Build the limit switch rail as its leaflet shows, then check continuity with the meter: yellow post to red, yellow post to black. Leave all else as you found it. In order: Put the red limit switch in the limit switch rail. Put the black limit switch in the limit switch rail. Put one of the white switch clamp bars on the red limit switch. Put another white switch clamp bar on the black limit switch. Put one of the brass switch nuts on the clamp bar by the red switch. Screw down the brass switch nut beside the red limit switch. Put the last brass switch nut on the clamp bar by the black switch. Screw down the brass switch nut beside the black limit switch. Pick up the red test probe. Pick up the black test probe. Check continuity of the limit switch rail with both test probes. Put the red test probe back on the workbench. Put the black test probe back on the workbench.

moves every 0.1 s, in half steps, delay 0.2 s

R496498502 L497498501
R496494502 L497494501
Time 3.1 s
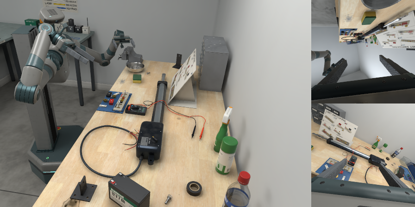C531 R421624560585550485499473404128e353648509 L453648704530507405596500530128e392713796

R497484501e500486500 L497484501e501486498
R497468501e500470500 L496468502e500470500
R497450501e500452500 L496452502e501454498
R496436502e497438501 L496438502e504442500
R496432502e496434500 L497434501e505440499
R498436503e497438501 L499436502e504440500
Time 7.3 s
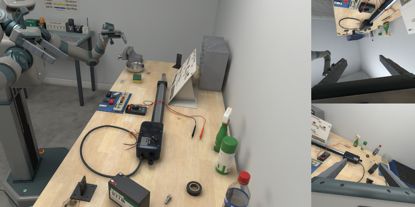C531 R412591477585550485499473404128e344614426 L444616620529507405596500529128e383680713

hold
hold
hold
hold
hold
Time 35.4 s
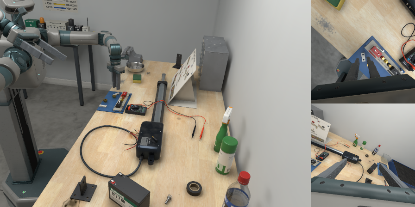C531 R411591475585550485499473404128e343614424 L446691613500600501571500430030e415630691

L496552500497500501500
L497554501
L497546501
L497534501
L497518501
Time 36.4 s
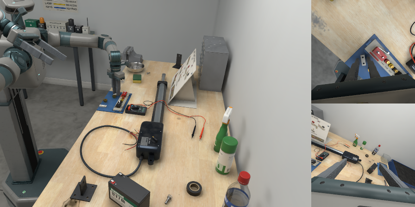C531 R411591475585550485499473404128e343614424 L446703612500600499571500430028e414637692

hold
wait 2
L497468501
L499438502501498498500
L503418499501494498500
L505424499500488500500
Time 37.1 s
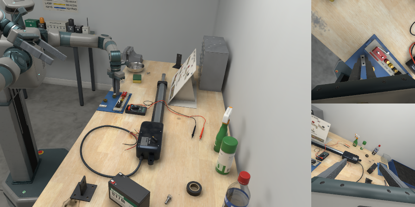C531 R411591475585550485499473404128e343614424 L446701612500600500571500430016e414637692

L513446494500478500500
L524466491500466500500
L530484487500458500500
L534492485500454500500
L534496485501452498500
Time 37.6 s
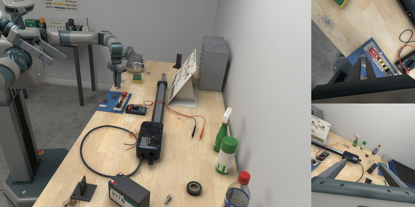C531 R411591475585550485499473404128e343614424 L448689611500600500579500438016e416630690

L536498486501450498500
L534500485501452498500
L533502487498456499500
L528506488498466499500
L524510491498474499500
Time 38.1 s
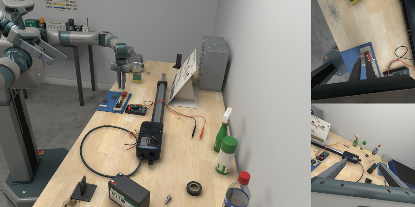C531 R411591475585550485499473404128e343614424 L456689608500600501596500471016e418629684

hold
L507504500501492498500
hold
hold
hold
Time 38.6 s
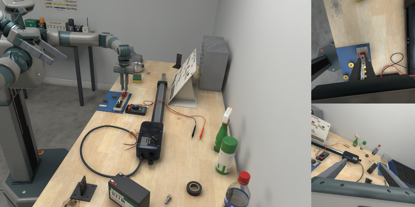C531 R411591475585550485499473404128e343614424 L461690606500600500599500485016e419630680

L497500501
L496500500
L496502500499498502500
L496506500
L497508501
L497512501
L497512501
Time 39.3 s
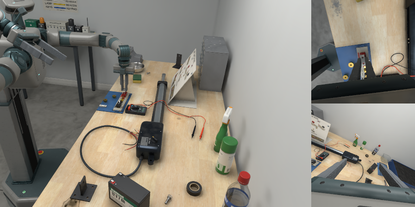C531 R411591475585550485499473404128e343614424 L460691606500600500599500486016e419630680

L497514501
L497514501
L497512501
L497512501
L497512501
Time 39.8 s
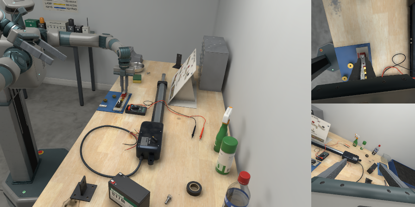C531 R411591475585550485499473404128e343614424 L460694606500600500599500486016e419632680

L497510501
L497506501498500499500
L497498501500500500500
hold
hold
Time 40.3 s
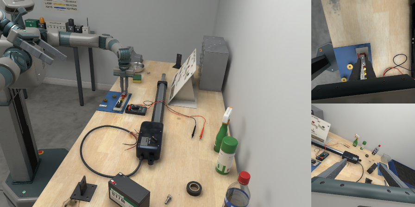C531 R411591475585550485499473404128e343614424 L460696606500600500599500486016e419633680

hold
hold
hold
L497498501498500499510
L497498501498500499506
hold
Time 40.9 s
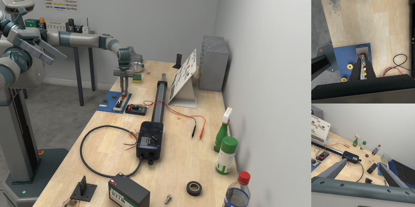C531 R411591475585550485499473404128e343614424 L460695606500600500599500486016e419633680

L498498503
L497488501
L493466496
L479454481498500499511
L455462454
L431480431500500500520
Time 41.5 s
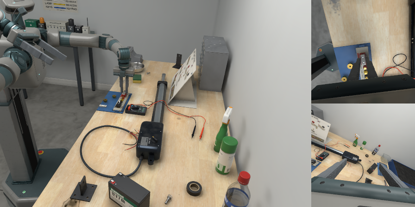C531 R411591475585550485499473404128e343614424 L460694605500600500599500486022e419632680

L418494414
L416498410500500500510
L414500409500500500500
L416500413500500500505
L421502420
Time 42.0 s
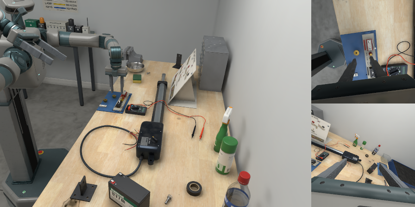C531 R411591475585550485499473404128e343614424 L448689592501600500599499486053e421630673

L432504429
L443508442
L458508457
L475506476
L487502490
